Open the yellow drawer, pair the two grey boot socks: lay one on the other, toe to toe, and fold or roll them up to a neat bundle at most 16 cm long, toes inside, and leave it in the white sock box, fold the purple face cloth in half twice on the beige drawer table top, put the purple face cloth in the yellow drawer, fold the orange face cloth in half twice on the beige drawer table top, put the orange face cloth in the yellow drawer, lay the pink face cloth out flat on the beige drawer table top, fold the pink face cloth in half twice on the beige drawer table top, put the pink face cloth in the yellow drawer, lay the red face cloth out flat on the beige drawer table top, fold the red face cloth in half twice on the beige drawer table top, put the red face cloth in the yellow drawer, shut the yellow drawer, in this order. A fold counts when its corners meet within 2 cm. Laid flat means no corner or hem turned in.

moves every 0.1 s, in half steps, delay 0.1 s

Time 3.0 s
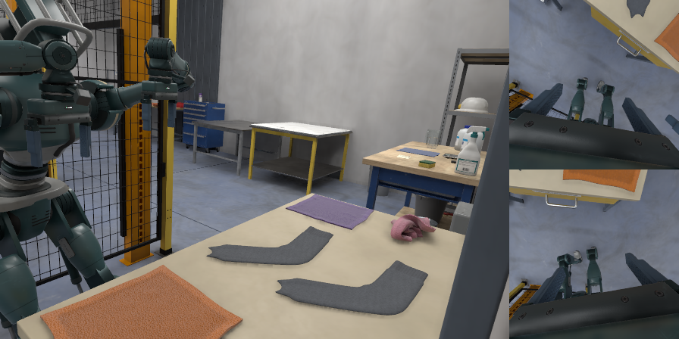C513 R398544422499600500467500406110e345501371 L433530484500600500467499406110e432491558

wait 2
B500503498
B499506496
B499509495
B499512494
B498515492
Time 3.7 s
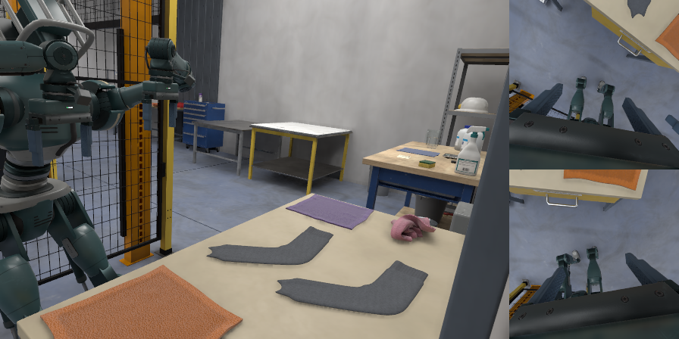C513 R398544424499600500466500406110e344501373 L434530486500600500466499406110e433491560

B498518490
B498521488
B498523487
B497525486
B497527484
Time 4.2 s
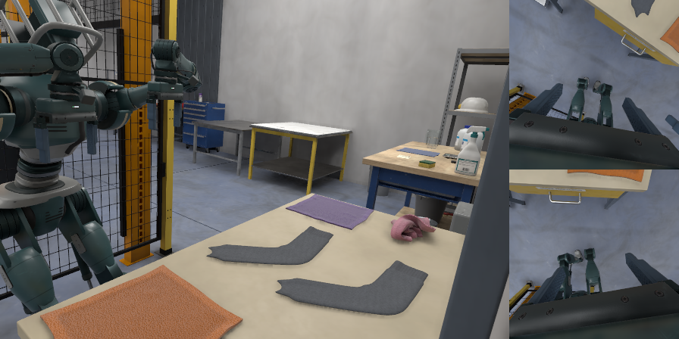C513 R397544431499600500462500407110e341501382 L436530492500600500462499408110e438491565

B497530483
B497532482
B497534481
B497535480
B497536480
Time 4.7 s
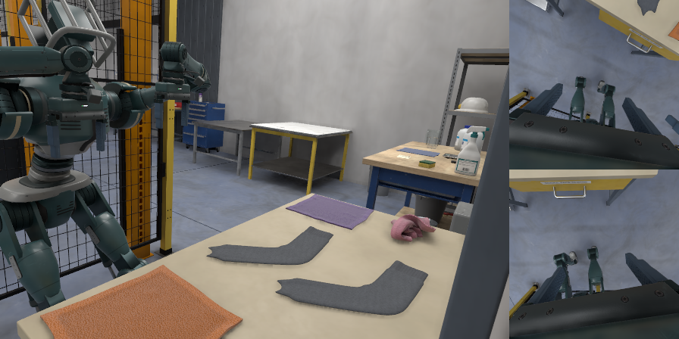C513 R397544444499600500456500410110e338501398 L439530502500600500456500410110e446491574

B496537479
B496538478
B496539477
B497540477
B496540478
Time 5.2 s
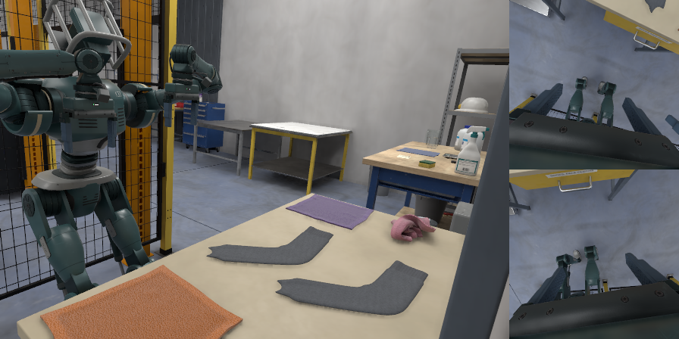C513 R397544458499600500449500414110e335501417 L444530513500600500449500414110e457491584

B496540478
B496540477
B497540477
B497539478
B496538478
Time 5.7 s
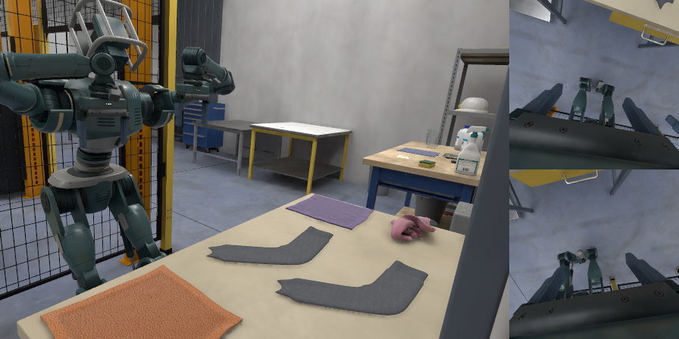C513 R399544474499600500442500419110e333501438 L451530524500600500442500419110e469491594

B496537479
B496536480
B497534481
B497533481
B497531482
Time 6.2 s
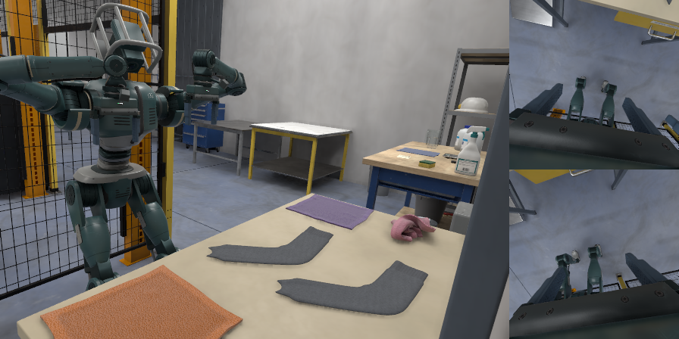C513 R402544489499600500435500424110e334501461 L458530534500600500435499424110e483491604

B497529484
B497526485
B498524486
B498522488
B498520489
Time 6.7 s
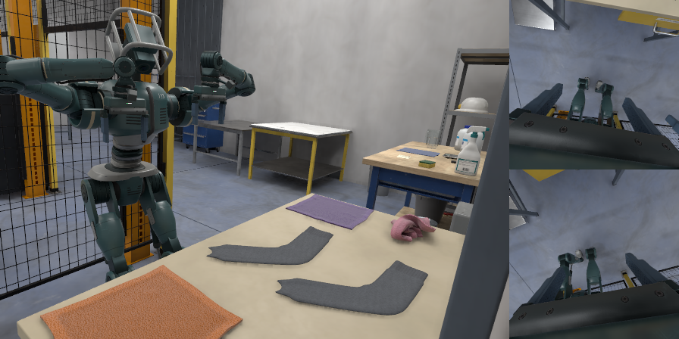C513 R405544498499600500431500428110e335501474 L463530541500600500431499428110e492491609

B498517490
B499513492
B499510494
B499508496
B499505497
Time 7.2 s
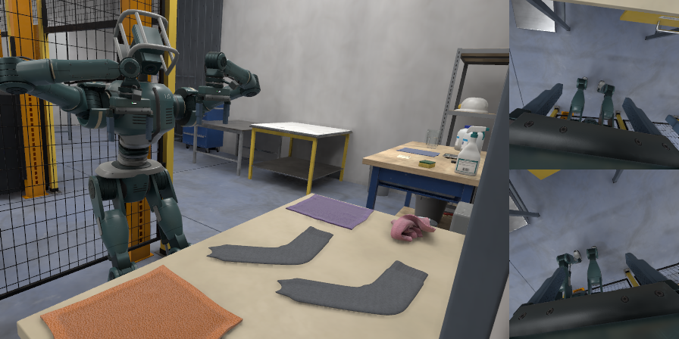C513 R406544503499600500429500430110e336501481 L465530544499600500429499430110e497491611

hold
hold
hold
hold
hold
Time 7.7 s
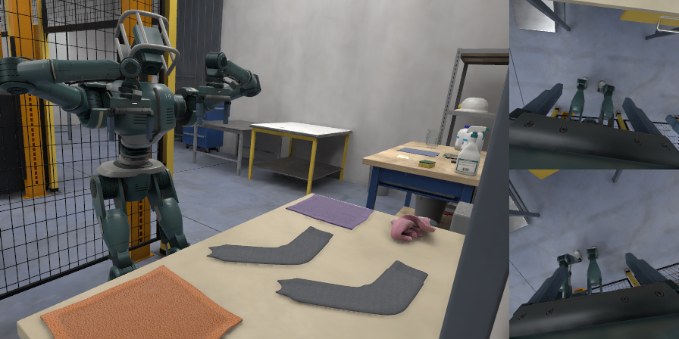C513 R406544503499600500429500430110e336501481 L465530544499600500429499430110e497491611

R504512493500506494460
R507524483499512489460
R514538472499520483460
R518548465499526480460
R519552463499528477465
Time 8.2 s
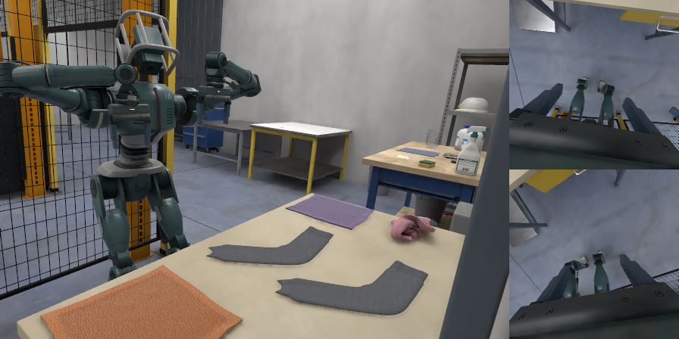C513 R409551498510599499420508440081e331506481 L465530544499600500429499430110e497491611

R519552461497528476500
R519552461497528476500
R519552461500530476500
R519552461500530476500
R517550459497528476500
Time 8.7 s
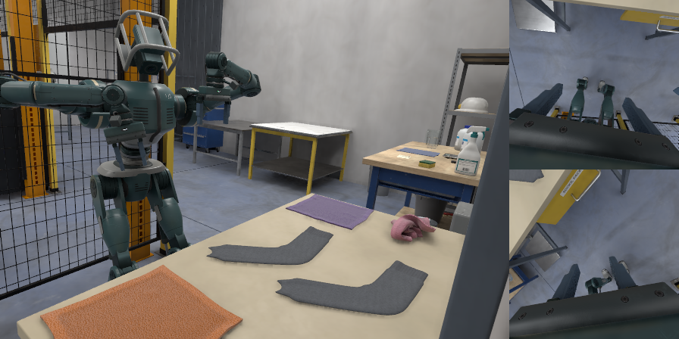C513 R414564489529596493411524461055e324513482 L465530544499600500429499430110e497491611

R517550459497528476500
R517550459497528476500
R517552459497530476500e486516504
R517550459499530477500
R517548459499528477500
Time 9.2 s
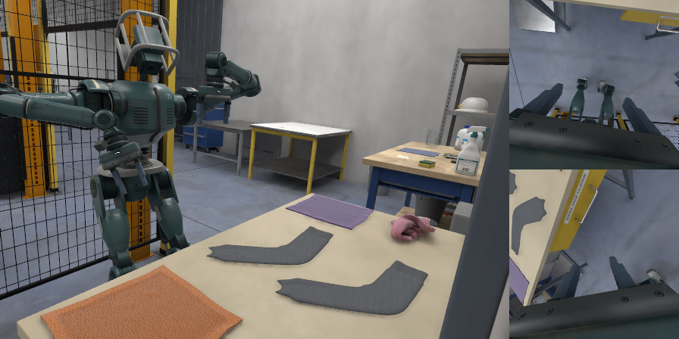C513 R419579476546586480411544487055e319520483 L465530544500600500429499430110e497491611

R517550459497528476500
R516550461497528476500
R514550459498528475500
R516550458498530475500
R516550458499530477500
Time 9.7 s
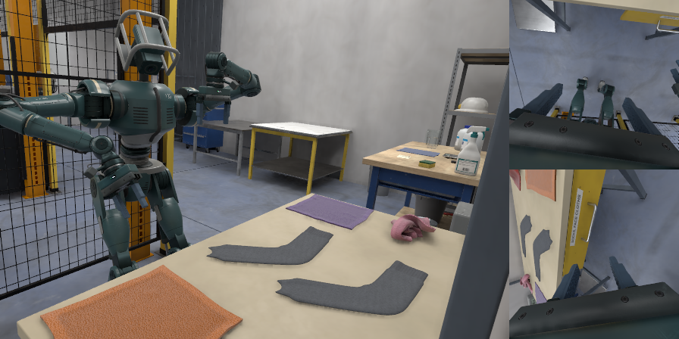C513 R422592467556576466421561506055e320526483 L465530544499600500429499430110e497491611

R520550456499528477500
R521548458500524476500
R521538468499516480500
R521524479499510486500e506550508
R520518483502506489500e494576522
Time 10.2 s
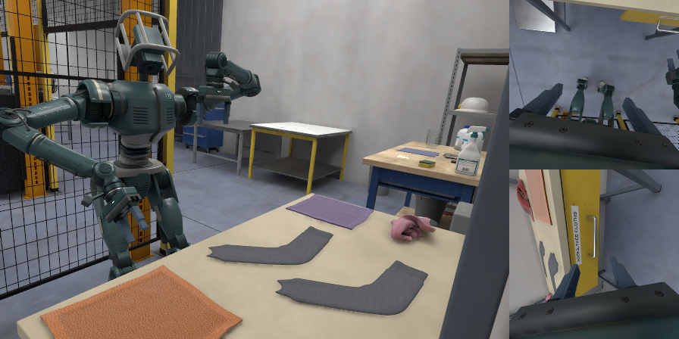C513 R428603457561564454437575521055e325536482 L465530544500600500429499430110e497491611

R516522482501506490500e489590533
R514520481501506490500e493590539
R517522480502506489500e502596547
R520528475502508486500e512608562
R522532469500510484500e526610571
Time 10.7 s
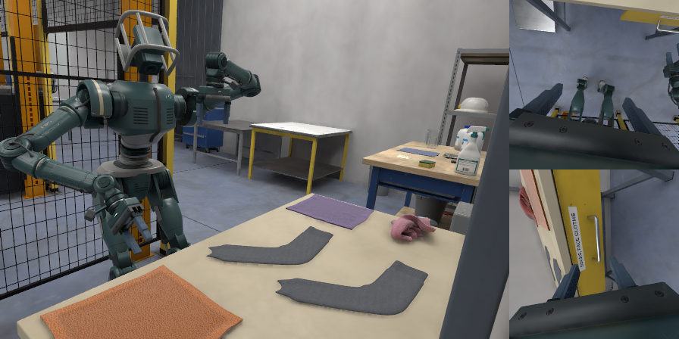C513 R434610451565558451448581526055e326565494 L465530544499600500429499430110e497491611

R522534469500510484500e535594569
R522532472500508484500e541574560
R521526476500508484500e540552546
R513516485e527530527
hold
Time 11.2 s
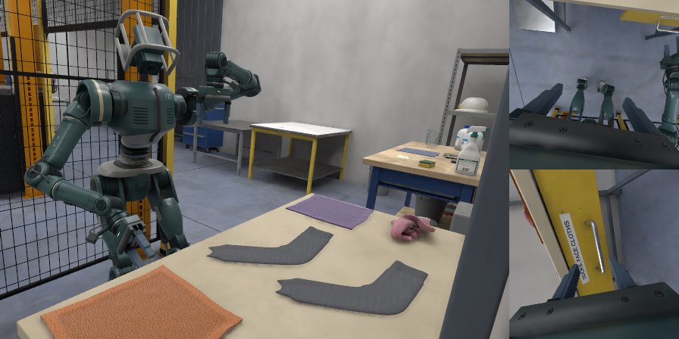C513 R439618445569550447460586530055e335582508 L465530544499600500429499430110e497491611

hold
hold
hold
hold
R507506495501500498489
R514516491
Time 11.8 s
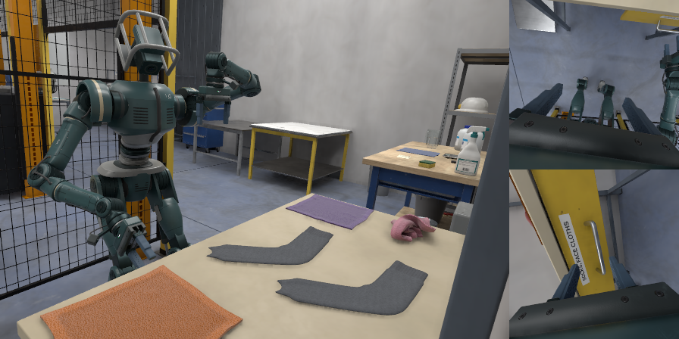C513 R439618444569550447460587530050e335582508 L465530544500600500429499430110e497491611

R522528484500500500500
R526534480
R528534477
R531532477e552506501
R532530475e557502499
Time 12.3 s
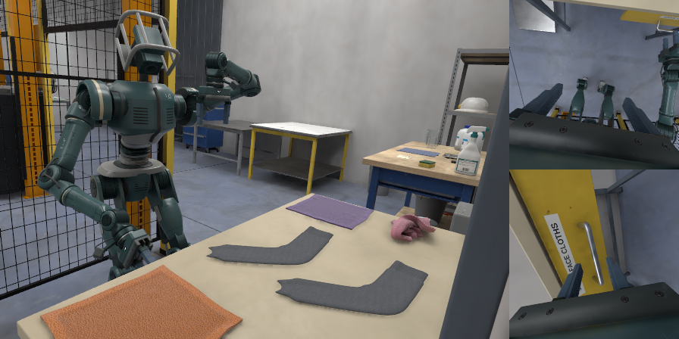C513 R445626440569550447460587530044e343582507 L465530544500600500429499430110e497491611

R534528477
R527520478
R519514485
R509508492
hold
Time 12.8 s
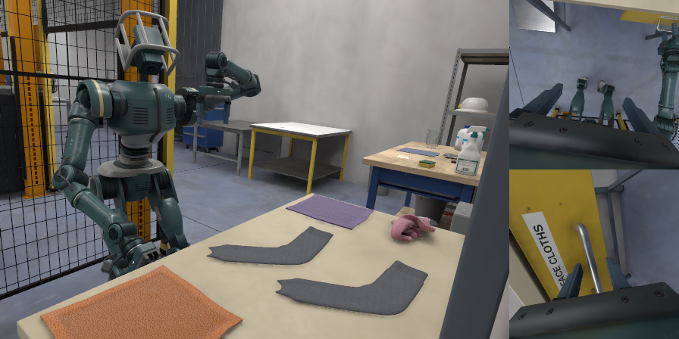C513 R452632434569550447460587530044e356581505 L465530544500600500429499430110e497491611

hold
hold
R498500499500500500460
R498500499500500500460
R500498500500500500462
hold
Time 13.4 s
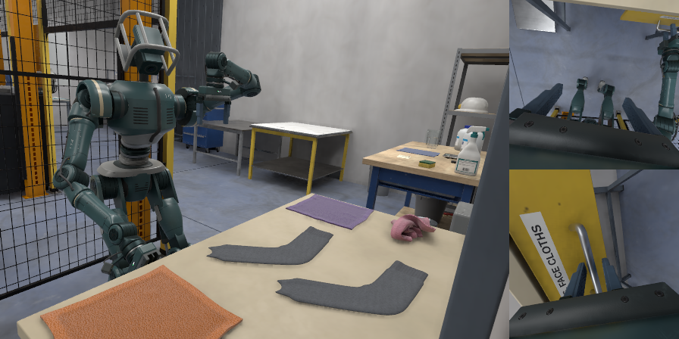C513 R452632434569550447460587530020e357581505 L465530544499600500429499430110e497491611

R500500500
hold
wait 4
R496502502
R491502508
R480502514
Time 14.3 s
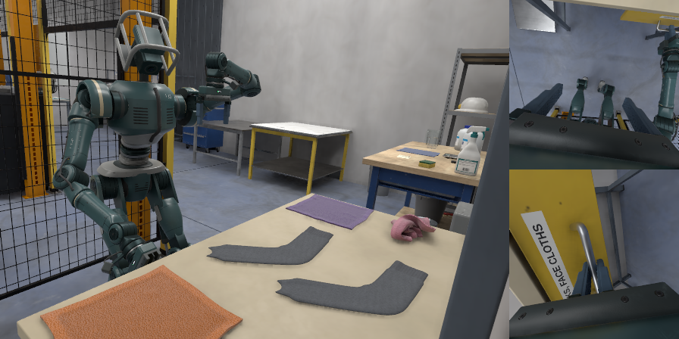C513 R452632435569550447460587530012e356581505 L466530544499600500429499430110e497491611

R470502522
R468504525
R468504525
R468504525
R468504525
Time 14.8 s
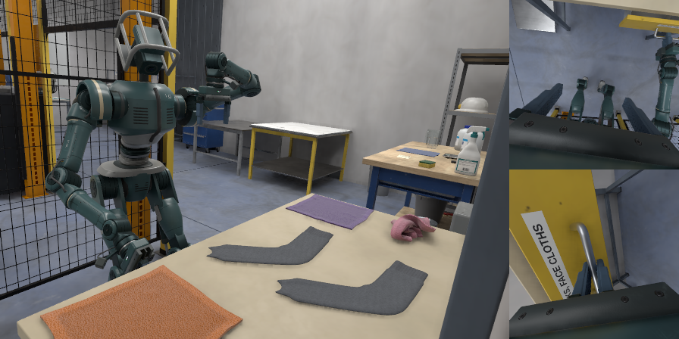C513 R445631440569550447460587530012e348584509 L465530544499600500429499430110e497491611

R468504525
R466504523
R465504525
R466504523
R466504523
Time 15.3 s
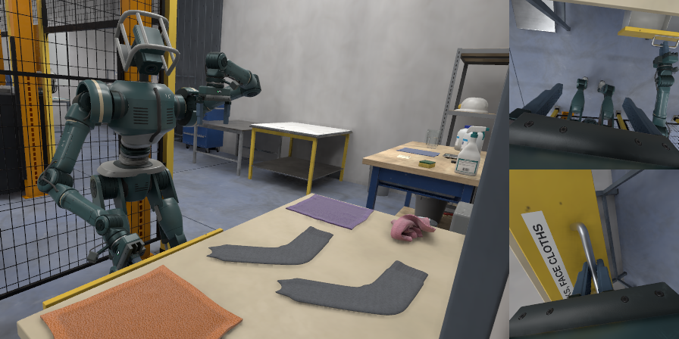C513 R437631446569550447461587530012e338587514 L465530544499600500429499430110e497491611

R466504523
R466504523502502501500
R466506523
R466506523
R465506525
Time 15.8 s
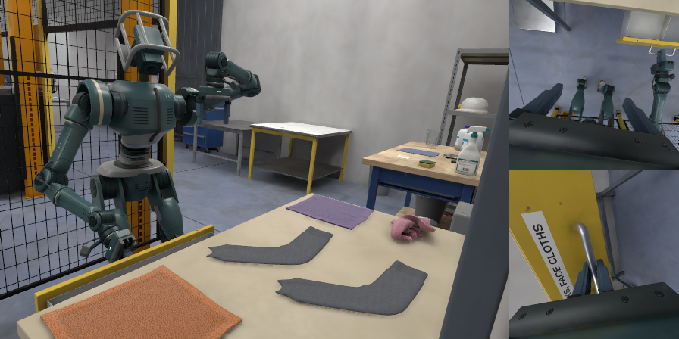C513 R428631453569550447460587530012e330589521 L465530544499600500429499430110e497491611

R465506525
R466506523
R466506523
R465506525
R465506525
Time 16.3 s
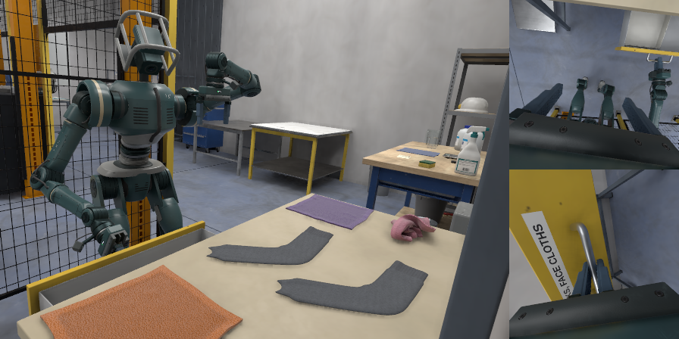C513 R420631459569550447461587530012e322590528 L465530544499600500429499430110e497491611

R465506525
R466506523
R466506523
R469506520500502503500
R474506517
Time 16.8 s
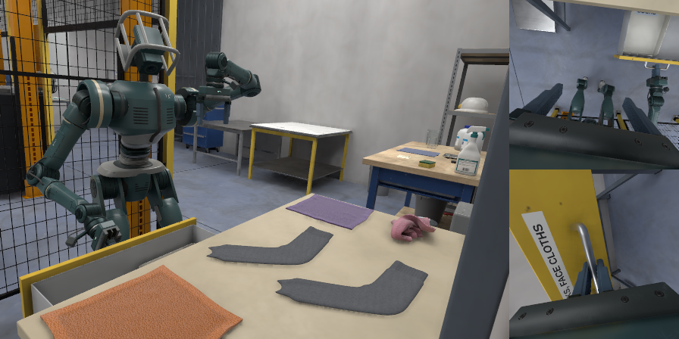C513 R412631466569550447461587530012e314589536 L465530544499600500429499430110e497491611

R482506511
hold
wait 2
R495506503
R490506505
R488506508
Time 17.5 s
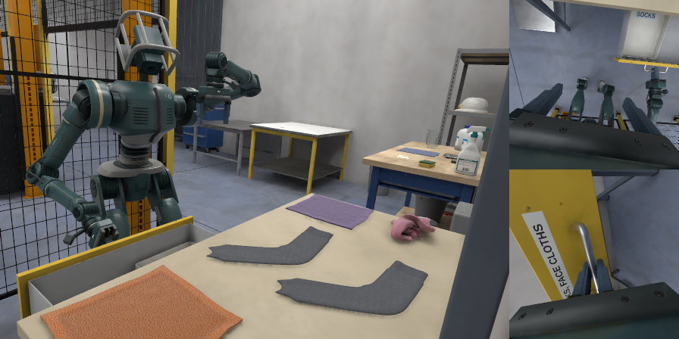C513 R409631468568550447460587530012e312589539 L465530544499600500429499430110e497491611

R488506508
R488506508
R486506509
R486506509
R486506509
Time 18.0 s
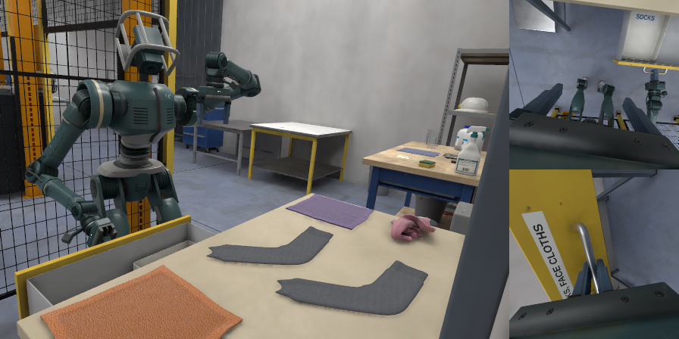C513 R407631470568550447460587530012e309588541 L465530544499600500429499430110e497491611

R488506508
R488506508
R488506508502500501500
R486506509
R486506509
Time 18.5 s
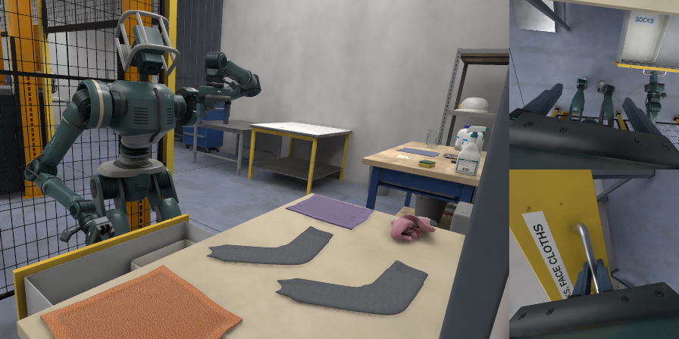C513 R405631471568550447460587530012e308587543 L465530544499600500429499430110e497491611

R486506509
R488506508
R488506508
R486506509
R486506509
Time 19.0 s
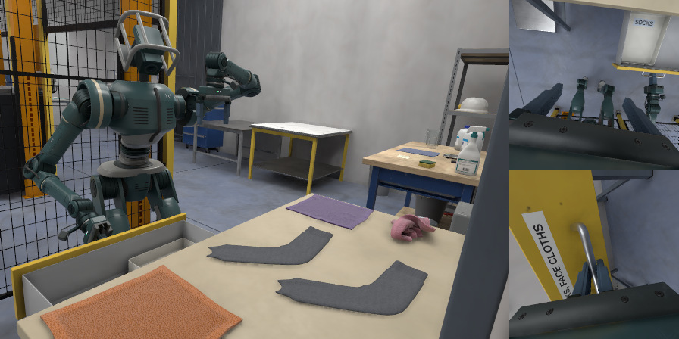C513 R402631473568550447460587530012e305586545 L465530544499600500429499430110e497491611

R486506509
R488506508
R488506508
R488506508
R486506509
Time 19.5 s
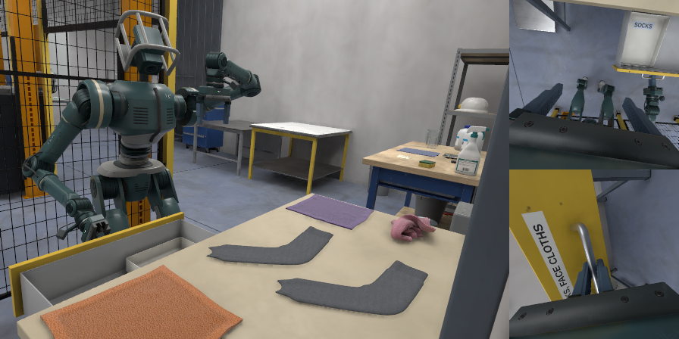C513 R399631475568550447460587530012e303584547 L465530544499600500429499430110e497491611

R486506509
R486506509
R486506509
R486506509
R488506508
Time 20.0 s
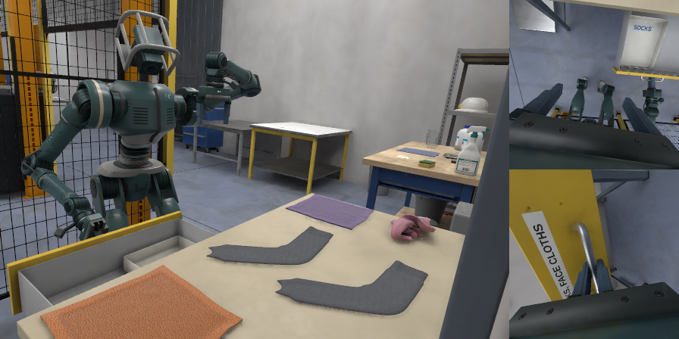C513 R397631477568550447460587530012e301583549 L465530544499600500429499430110e497491611

R488506508
R488506508
R486506509
R486506509
R486506509
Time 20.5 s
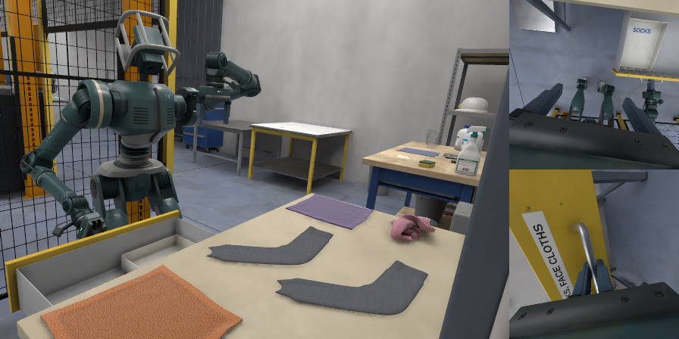C513 R395631479568550447460587530012e299582551 L465530544499600500429499430110e497491611

R488506508
R488506508
R486506509
R486506509
R486506509
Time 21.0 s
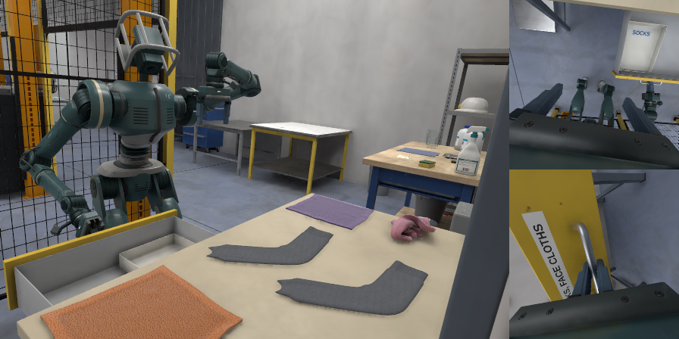C513 R392631481568550447460587530012e297580552 L465530544499600500429499430110e497491611

R488506508
R486506509
R486506509
R486506509
R488506508
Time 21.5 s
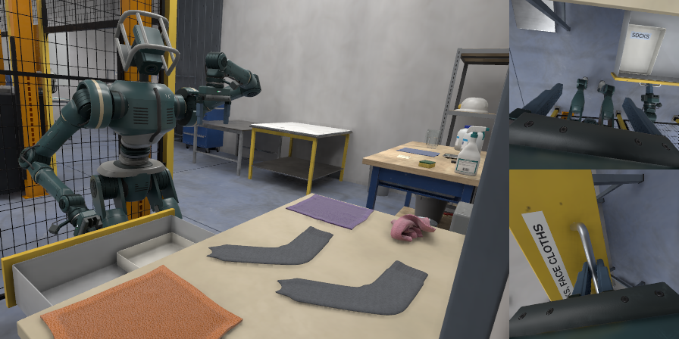C513 R389631483568550447460587530012e295578555 L465530544499600500429499430110e497491611

R488506508
R486506509
R486506509
R486506509503500503500
R488506508
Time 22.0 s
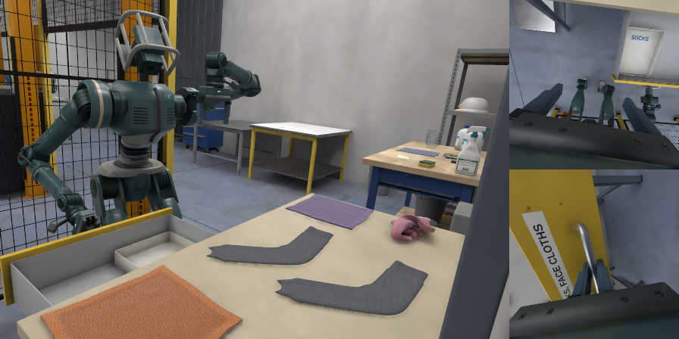C513 R387631485568550447460587530012e294577556 L465530544499600500429499430110e497491611

R488506508
R486506509
R486506509
R486506509
R488506508
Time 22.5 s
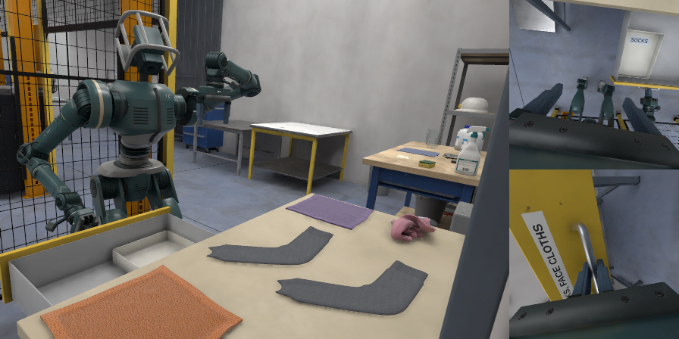C513 R384631487568551447460586531012e292575558 L465530544499600500429499430110e497491611

R486506509
R488506508
hold
hold
hold
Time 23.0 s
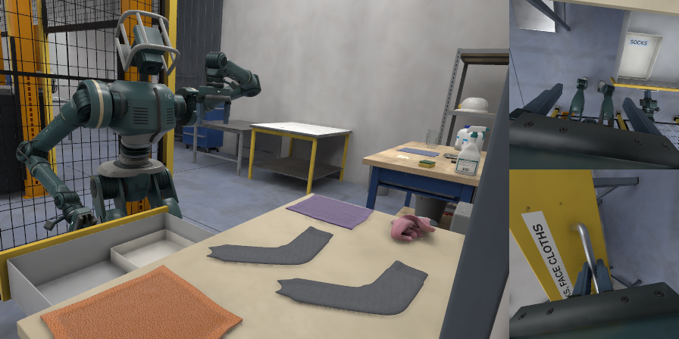C513 R383631488568551447460586531012e291574559 L465530544499600500429499430110e497491611

R500500500500500500500
hold
hold
hold
R500500500500500500526
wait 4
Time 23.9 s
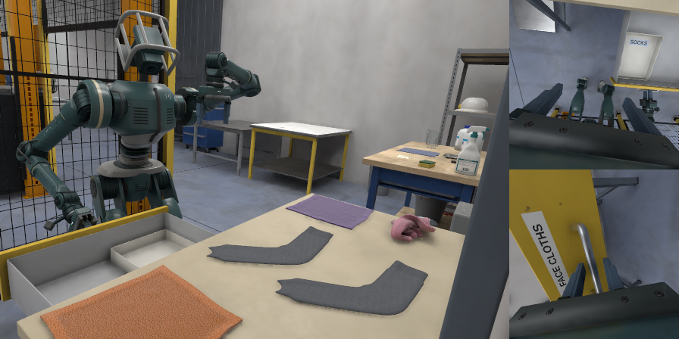C513 R382631488568551447460586531037e291574559 L465530544499600500429499430110e497491611

hold
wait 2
R485494508502500501500 L501502498500500500460
R470486516 L503502500500498500460
R461468517e475464529 L504504498500498500460
R461450508 L507506498498498499460
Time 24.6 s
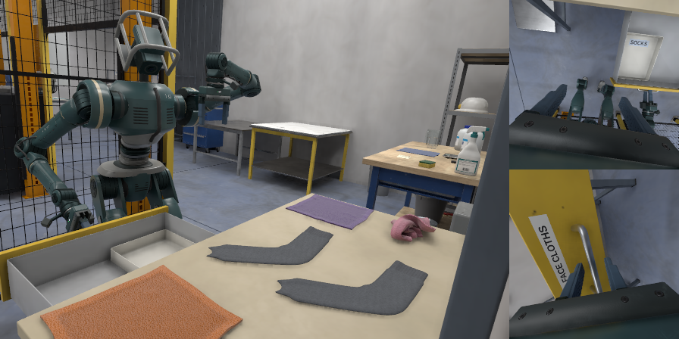C513 R378629490568552448459586532038e288570560 L466530544499600500429499429092e497492611

R468438491500502503500 L510508498498496499460
R477430475e477466496 L511508496498496499466
R481426467502500501500e481470491 L511510496500496497500
R484426467e484474491 L513510498500496497500
R488428468502498501500e491486492 L513510498498494499500
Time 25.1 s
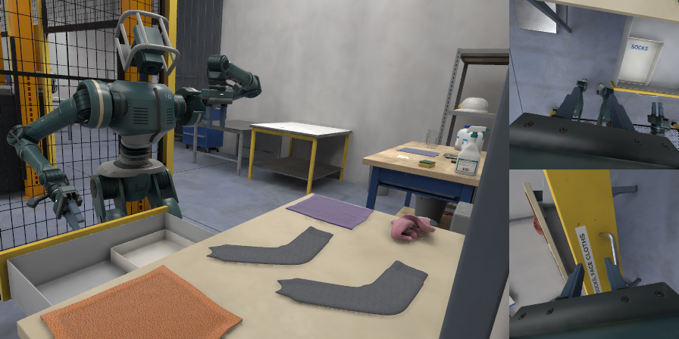C513 R370609485567553448458585533038e280559562 L469532543502600499432500427044e498493612

R497432468502498504500e501504490 L514510496498494499500
R522444463504498511500e515530462 L515512495498494499500
R546456460507496517500e526546425 L518516495498494499500
R555462458507496519500e530538396 L521518494500492497500
R555464458507496519500 L521516494498492496500
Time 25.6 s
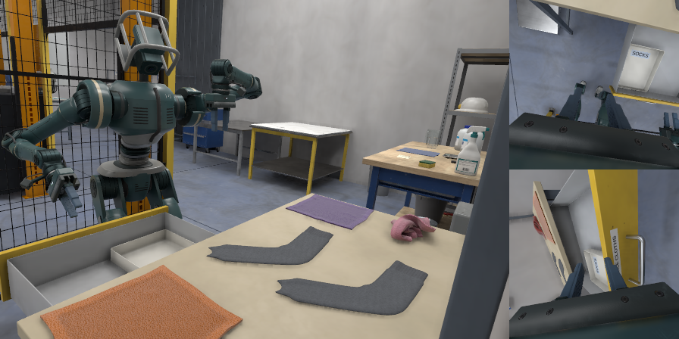C513 R376596476563561452449579535038e283563553 L473536542503600498436500423044e499494612

R556462461507496519500 L519514493497492497500
R556464467508494521500 L518516495497492497500
R556464482509488524500 L521516494498492496500
R551466497507484525500 L520514496500494497500
R544470504506486524500 L517512496498494499500
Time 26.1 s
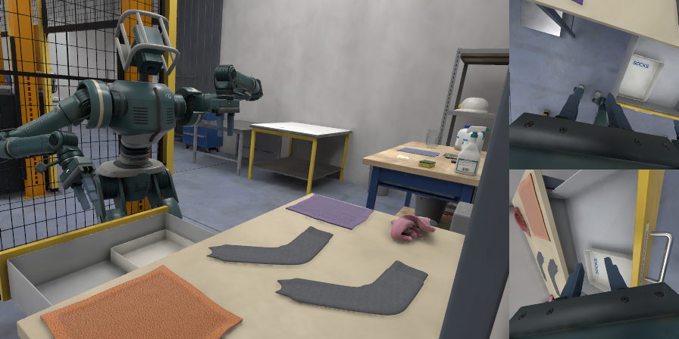C513 R392585468551577462430563534038e294557511 L479540540506600497442501418044e500496613

R537474503505488518500 L514512496498494499500
R533476502505488515500 L511510496498496499500
R533476502505488518500 L511510496498496499500
R536474502505488518500 L514510496498494499500
R541472502507488519500 L515512498500494497500
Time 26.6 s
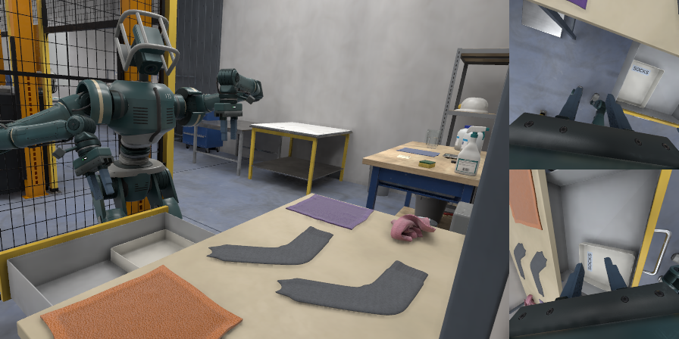C513 R400579469540586470418549530038e304550497 L482543540507600496446500416044e500497613

R546470503507486522500 L517512496500494497500
R551466505507482525500 L518514495497494497500
R555466511507480525500e608486456 L521516494497492497500
R558468516509478524500e597464460 L522518496498492496500
R558470522507476522500e586454466 L524520494498490496500
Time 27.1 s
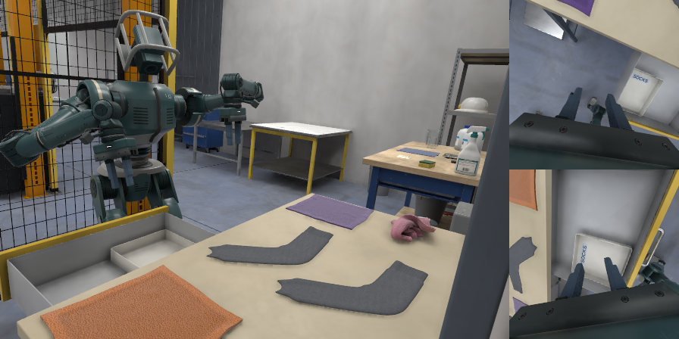C513 R414571471524595482406527518038e331553486 L487547538510599495452501413044e501499614

R560474529507476519500e583452475 L525520493497490497500
R560476532508476518500e582454482 L525520493497490497500
R561476530511474518500e579448487 L528520493498490496500
R560476529511474518500e579444492 L525522493498490496500
R557478529510476516500e574442498 L525520493498490496500
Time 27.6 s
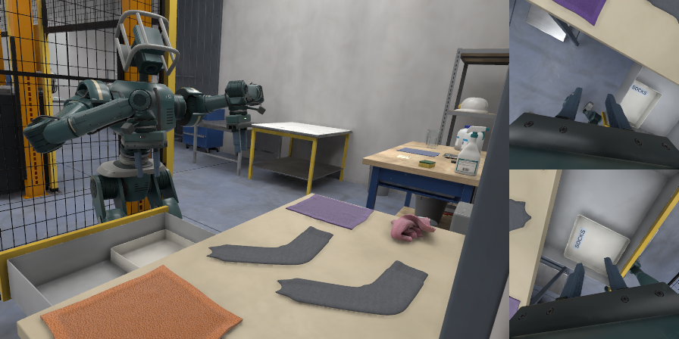C513 R431564479507600495400506494038e358537479 L494553536514599494461501408044e502502613

R545482524507480514500e561452503 L521516494497492497500
R532486515505486510500e541464504 L514510496498494499500
R515494508e517480502 L507506498
R504498501500498500500
R500500500
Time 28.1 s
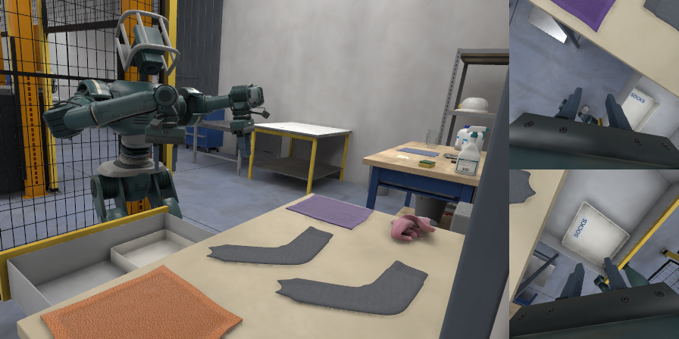C513 R438561483499600499401499484038e368529480 L498555535516599494465500406044e502503613

hold
hold
B502504500
B505510500
B508517500
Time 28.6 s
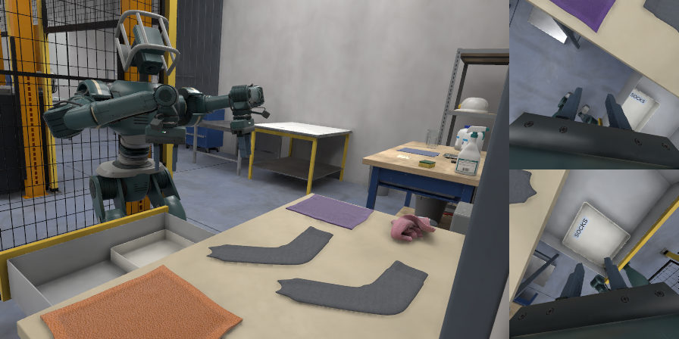C513 R439561483500600499401499484038e368529480 L498555535516599494465500406044e502503613

B511522500
B514527500
B516531500
B517534500
B518535500
